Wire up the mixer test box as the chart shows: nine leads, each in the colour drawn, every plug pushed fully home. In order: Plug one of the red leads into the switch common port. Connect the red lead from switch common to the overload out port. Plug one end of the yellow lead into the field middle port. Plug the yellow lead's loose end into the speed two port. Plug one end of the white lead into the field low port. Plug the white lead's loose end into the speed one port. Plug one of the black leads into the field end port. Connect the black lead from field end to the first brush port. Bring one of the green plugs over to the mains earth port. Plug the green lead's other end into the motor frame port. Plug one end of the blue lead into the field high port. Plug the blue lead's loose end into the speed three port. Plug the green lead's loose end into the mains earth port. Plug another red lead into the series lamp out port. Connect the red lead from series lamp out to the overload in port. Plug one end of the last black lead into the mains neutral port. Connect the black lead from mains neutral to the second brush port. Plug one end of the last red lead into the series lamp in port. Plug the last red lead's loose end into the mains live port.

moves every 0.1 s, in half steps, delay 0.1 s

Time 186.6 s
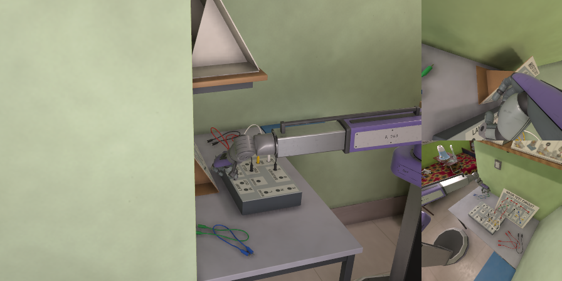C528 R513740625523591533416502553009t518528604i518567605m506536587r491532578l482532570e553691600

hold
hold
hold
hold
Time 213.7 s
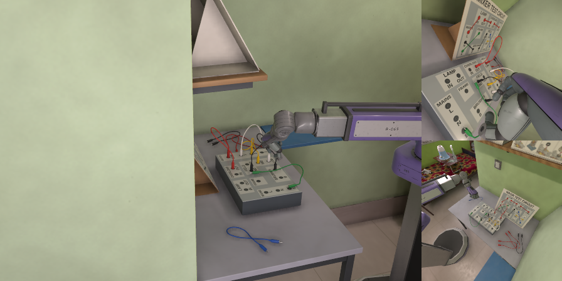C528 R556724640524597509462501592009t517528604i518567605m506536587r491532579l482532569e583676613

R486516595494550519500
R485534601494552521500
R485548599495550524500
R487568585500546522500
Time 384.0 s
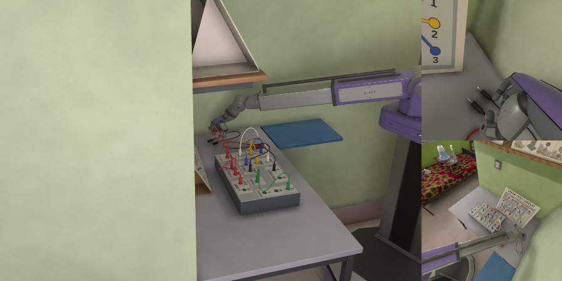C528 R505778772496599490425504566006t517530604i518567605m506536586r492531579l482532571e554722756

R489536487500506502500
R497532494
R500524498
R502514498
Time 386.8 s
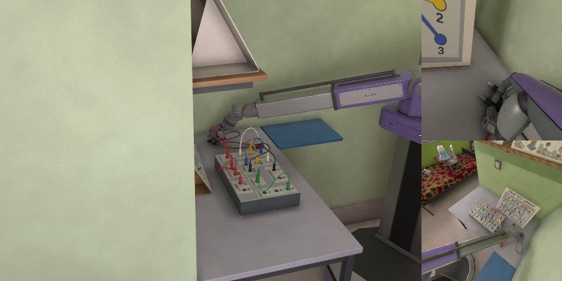C528 R504786770495599490426503568000t518538603i519560603m507532575r492529569l484529560e553729754

Rm500499496r500499496l500501499
hold
R500496500t501510494i501490495m500501498r500500497l500501499
R498490500t502516490i503485491
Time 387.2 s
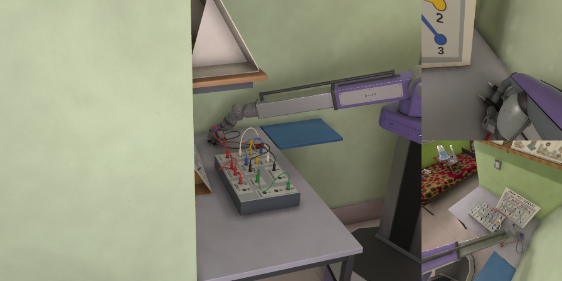C528 R503786770495599490426503568000t518538603i519559603m507532572r492528567l483530558e553729754

R498476500502500498500t502517489i503485490m500501499
R500456498t503518489i504485490r500501498l501501499
R504436496502502498500m500500499r500500497
R509416495505504494500t503518488
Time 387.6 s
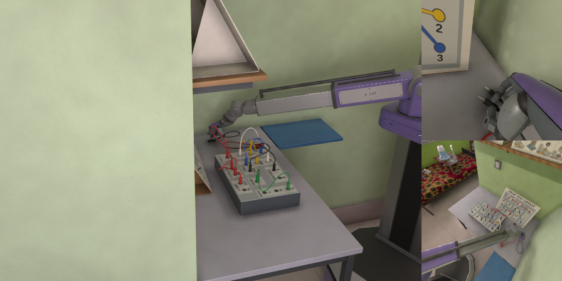C528 R504776770497600491427503568000t517539604i519558603m507532571r492528565l483531557e552722753

R513398493511506491500r499500498
R519388490518510484500
R528382487522514478500
R532380483527516473500
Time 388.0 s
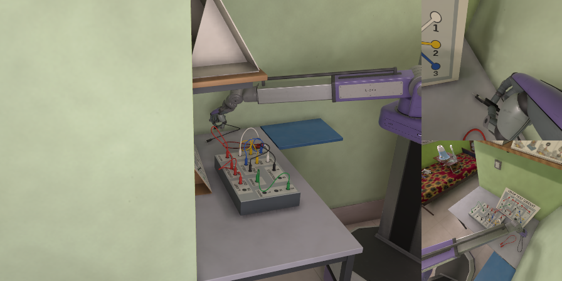C528 R508754769508600504433503574000t517539604i519558603m507532570r492528564l483531556e551703746

R534378482529518471500
R536380482528518469500
R536382484526518467500
R536382484524518468500
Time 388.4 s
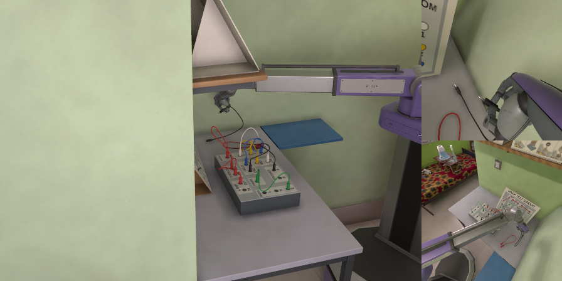C528 R516729766530593520443501582000t517539604i519558603m507532570r492528564l483531556e546683734

R536380486521516472500
R534380486514512479500
R536380488510508485500
R538380488
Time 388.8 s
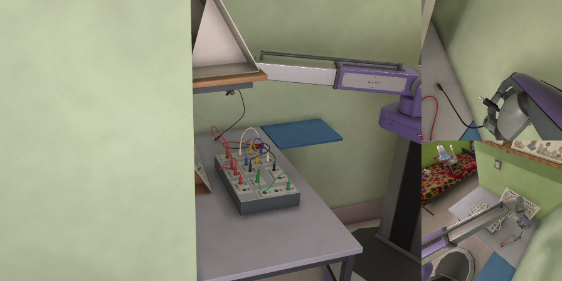C528 R522708764542587525449500586000t517539604i519558603m507532570r492528564l483531556e544665727

R550392485502500496500
R571412477500498498500
R592440472500496498500
R608466465500494498500
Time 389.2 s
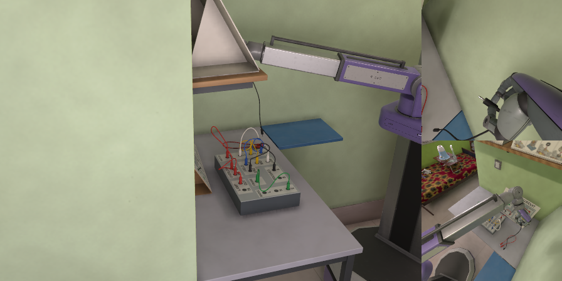C528 R538689758542587526447500585000t517539604i519558603m507532570r492528564l483531556e557650723

R617488462500492498500
R621498461500490498500
R621500459500486498500
R619500457500486500500
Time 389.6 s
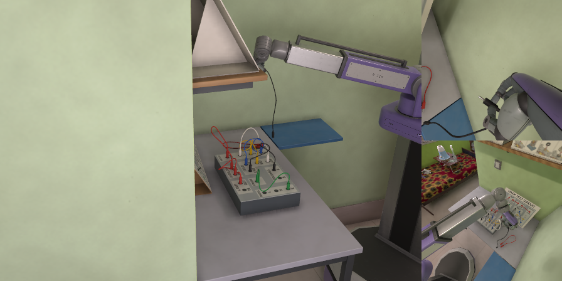C528 R560689751540587530441499581000t517539604i519558603m507532570r492528564l483531556e583649716

R608498445498484500500
R594500428498482498500
R578500408500480498500
R560500392500480498500
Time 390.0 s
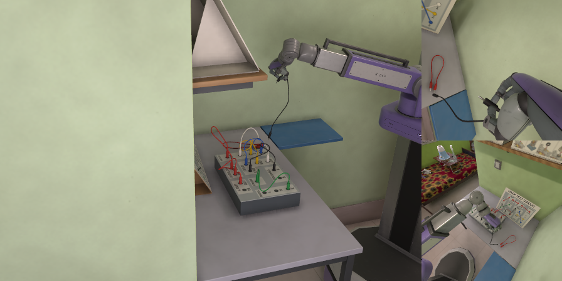C528 R579688738536587535431499573000t517539604i519558603m507532570r492528564l483531556e607650704

R547500382498480498500
R539502380498478498500
R539500379498478498500
R537500379498476500500
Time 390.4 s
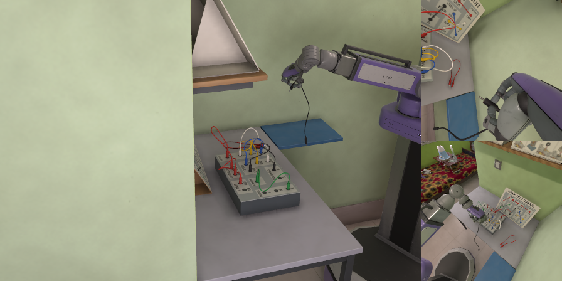C528 R589688710530586541420499560000t517539604i519558603m507532570r492528564l483531556e620651685

R537500381498476500500
R539500381498476498500
R539500379498476498500
R537500379498476500500
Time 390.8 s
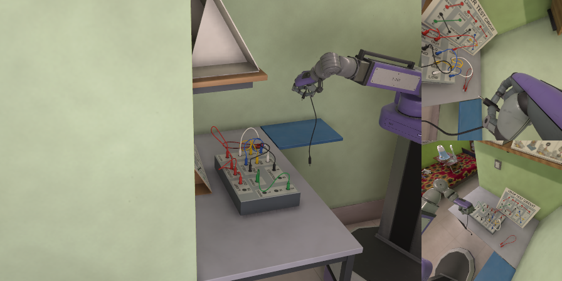C528 R597688686522586545411499545000t517539604i519558603m507532570r492528564l483531556e631651668

R537500379498476500500
R539500381498478498500
R539502381498478498500
R539502379498478500500
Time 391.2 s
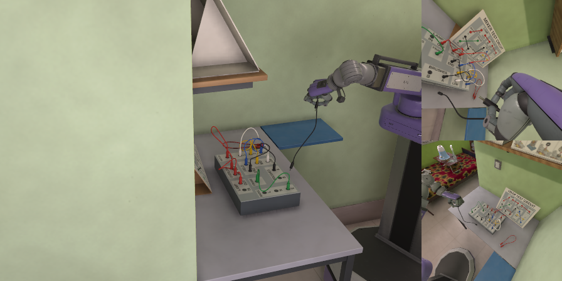C528 R604689662515586549405499530000t517539604i519558603m507532570r492528564l483531556e641651650

R537500379498478500500
R537500381498480498500
R531500381498482498500
R519500379498482500500
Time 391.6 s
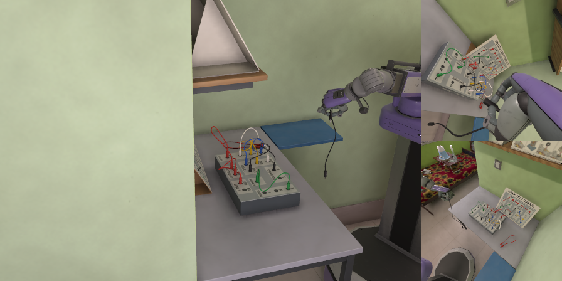C528 R611688637508586550401499516000t517539604i519558603m507532570r492528564l483531556e649651632

R495500379498484500500
R468500382498486500500
R450502386498488498500
R441504391498490500500
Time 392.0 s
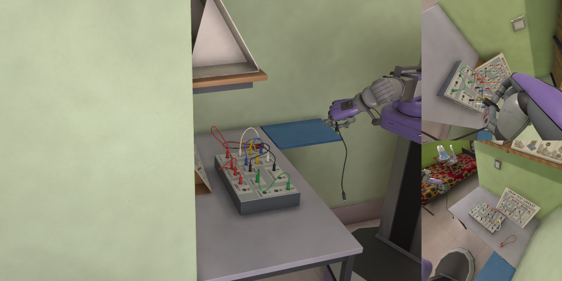C528 R605689613504586551400500507000t517539604i519558603m507532570r492528564l483531556e646650612

R440520401498492500500
R445548418498494500500
R453578449498488500500
R467602488502478500500
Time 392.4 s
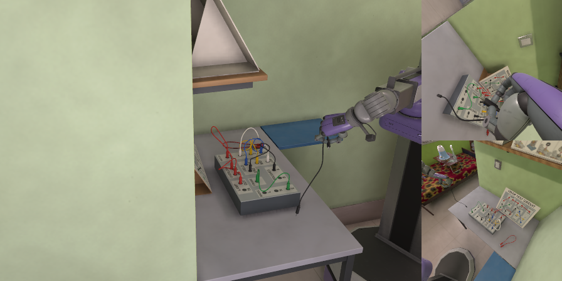C528 R595697599502586551400501502000t517539604i519558603m507532570r492528564l483531556e636657597

R471600523506464503500t504518487i503485490
R467586541508450503500
R462568550510440503500
R460552554512438505500
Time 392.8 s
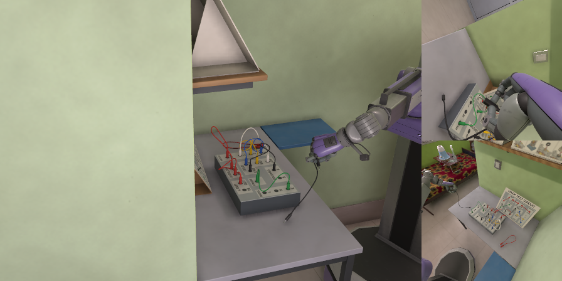C528 R587716607480581555406501466000t518539604i520558603m507532570r492528564l483531556e637673609

R462538552511438507500
R462530550509438509500
R462528552509436509500
R462528552509436511500
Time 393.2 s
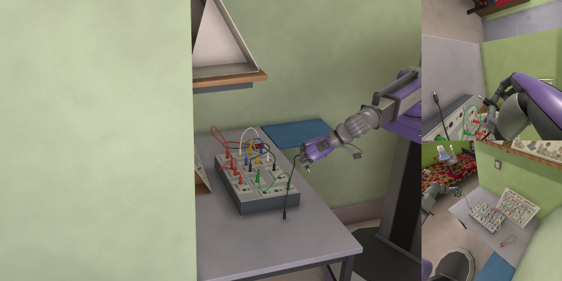C528 R578723616454575547429501429000t518539604i520558603m507532570r492528564l483531556e637681630

R464528552509438511500
R464530552507438511500
R464532550505440513500
R464532550503444512500
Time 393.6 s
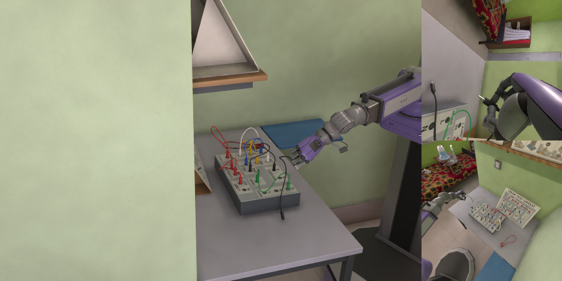C528 R570729625432569526465501406000t518539604i520558603m507532570r492528564l483531556e633688651

R467530545501454510500
R472524537499464510500
R481516524499476506500
R491506513500488504500
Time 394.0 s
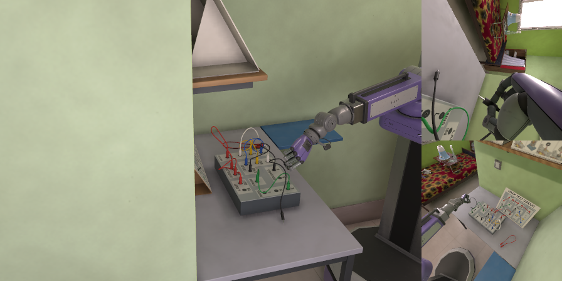C528 R565733631424565510487500401000t518539604i520558603m507532570r492528564l483531556e627694665

R498502504
hold
hold
hold
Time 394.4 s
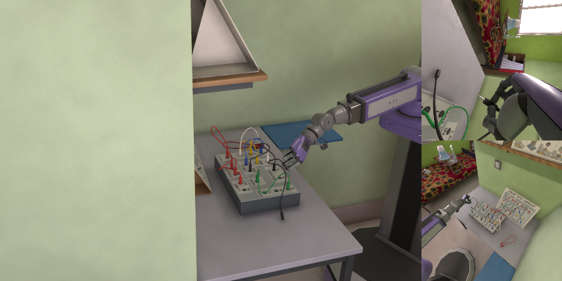C528 R565733631424564510487500401000t518539604i520558603m507532570r492528564l483531556e626695666

hold
hold
R500500504
hold
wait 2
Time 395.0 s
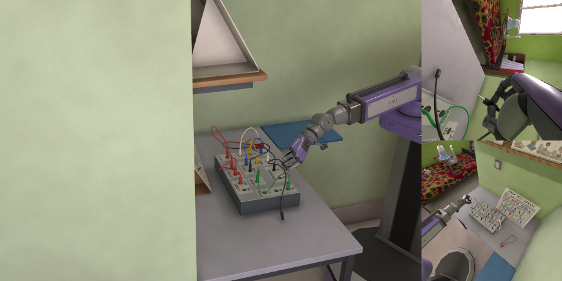C528 R565733631424564510487500401000t518539604i520558603m507532570r492528564l483531556e626695666

R495500513
R487502525500496500500
R480504538500492502500
R475506546500486502500
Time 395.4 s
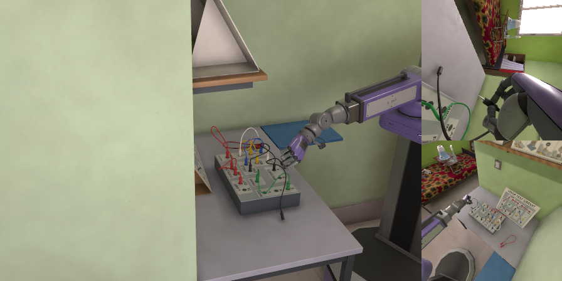C528 R562734636423564507491500400000t518539604i520558603m507532570r492528564l483531556e624696670

R472510553500480504500
R470512557499476506500
R470522555499478506500
R473534549499480506500
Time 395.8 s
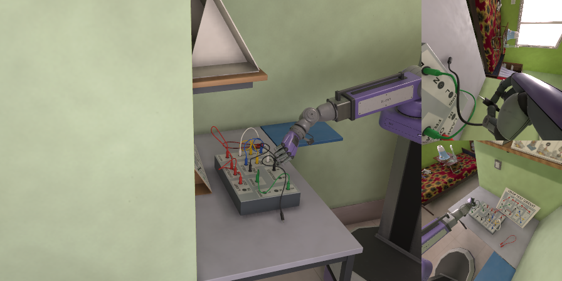C528 R556738647421561495507500400000t518539604i520558603m507532570r492528564l483531556e616699683

R482548536500486504500
R489556523
R497562514
R499564506
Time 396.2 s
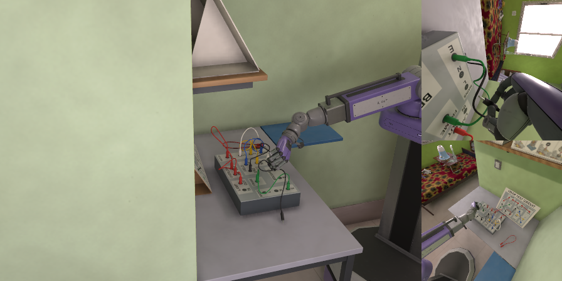C528 R554748651420560491511500401000t518539604i520558603m507532570r492528564l483531556e612709688

R502562496
R506554485
R509534469
R512512459t502518488i503484489
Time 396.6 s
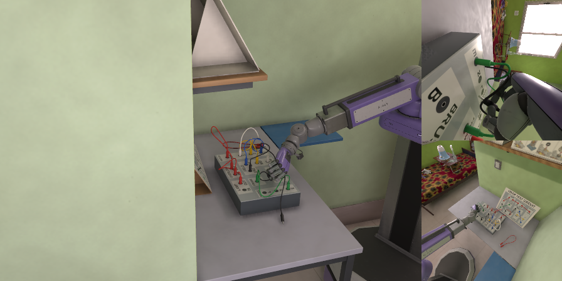C528 R554759648421560491511500401000t518539604i520558603m507532570r492528564l483531556e612718686

R514498459
R512494467500498500500
R506496481
hold
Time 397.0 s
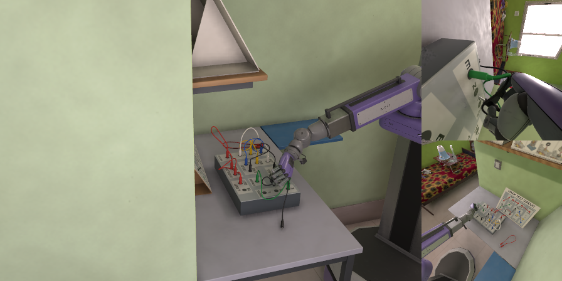C528 R556759641421560491512500401000t517539604i519558603m507532570r492528564l483531556e613718680

R502498500
hold
hold
hold
R498504496
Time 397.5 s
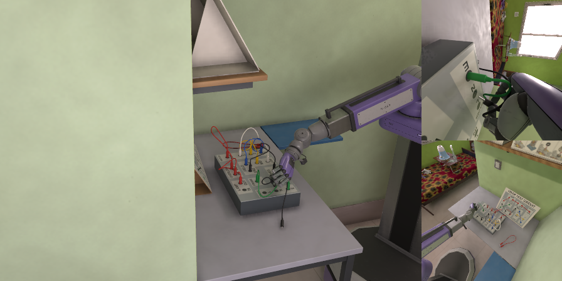C528 R556759641421560490512500401000t517539604i519558603m507532570r492528564l483531556e613718680

R497510492
R499510494
R500508498
R502508500
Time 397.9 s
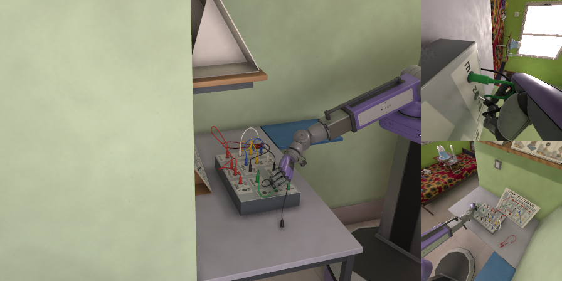C528 R556761639421560490512500401000t517539604i519558603m507532570r492528564l483531556e613720679

R502508502
R504504502
R508500503
R512500503
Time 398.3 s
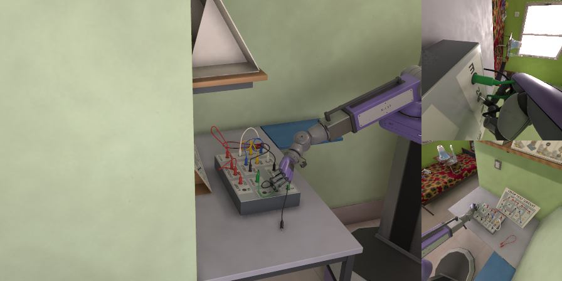C528 R557762639421561490512500401000t516539604i519558603m507532570r492528564l483531556e613720679

R512500503
R514502503
R514504503
R514504503
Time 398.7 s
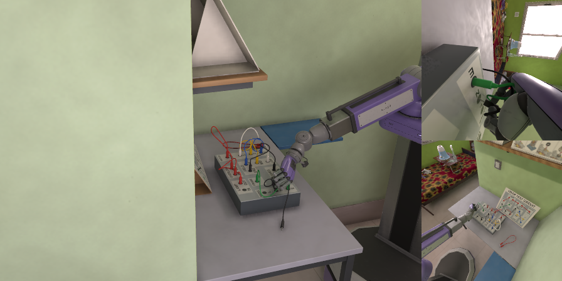C528 R559762640421560490512500401000t515539604i519558603m507532570r492528564l483531556e615720680

R514504503
R510504503
hold
hold
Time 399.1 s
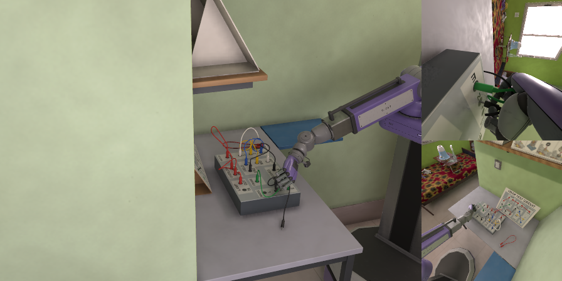C528 R560762640421560490512500401000t515539604i519558603m507532570r492528564l483531556e617720680

hold
R504504500
R504508500
R504510502
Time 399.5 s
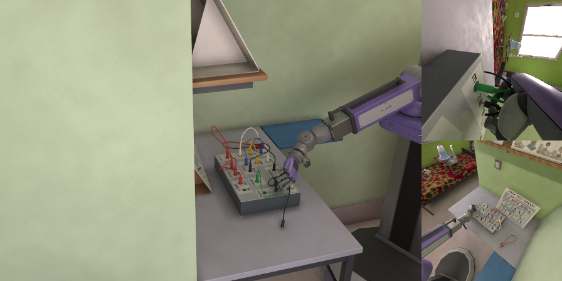C528 R561763640421560490512500401000t515539604i519558603m507532570r492528564l483531556e617721680

R504510502
R502512500
R502514500
R500514502
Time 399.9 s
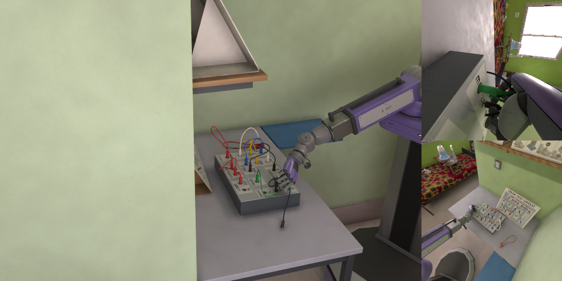C528 R561764640421560490512499401000t514539604i519558603m507532570r492528564l483531556e617722680

R500516502
hold
hold
hold
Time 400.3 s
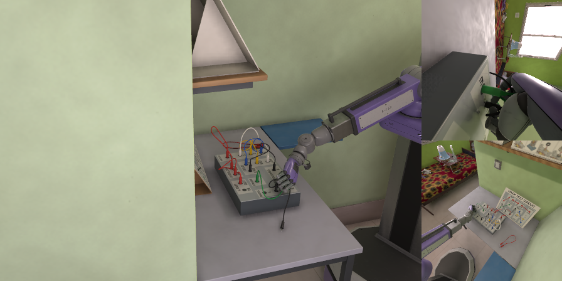C528 R561765640421560490512499401000t514539604i519558603m507532570r492528564l483531556e617723680

hold
hold
hold
hold
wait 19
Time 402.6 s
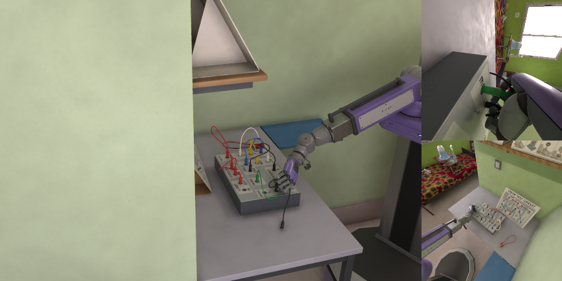C528 R561765640421560490512499401000t514539604i519558603m507532570r492528564l483531556e617723680

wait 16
R500504500t505516489i503485490m500500501r500500499l500500502
R500502500t504507495i501493495m500501504r500500503l501499504
Rt503495499i499504500m500500510r500502510l500501507
R502498502t503490501i499509502m499503514l499501512
